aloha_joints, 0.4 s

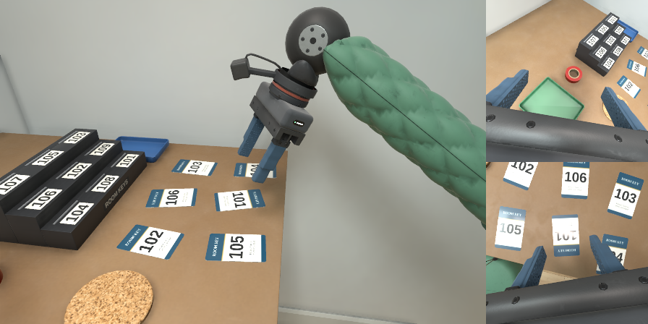R joints 11 9 -9 114 26 -100 -42, 703 -154 77, 30 31 -90, 86 -50 11, 66. L joints 49 70 -67 121 39 -38 -142, 745 319 212, 71 -34 -62, -46 -89 -4, 110. Torso joints 777. Camera 410 195 338, 58 -64 -50, -75 -67 -1
[0.863, 1.226, -1.176, 2.118, 0.680, -0.666, -2.474, 1.00, 0.189, 0.159, -0.160, 1.993, 0.451, -1.748, -0.725, 0.60, 0.777]

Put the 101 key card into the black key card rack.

[0.863, 1.226, -1.176, 2.119, 0.680, -0.668, -2.475, 1.00, 0.195, 0.105, -0.135, 1.957, 0.404, -1.790, -0.599, 0.60, 0.776]
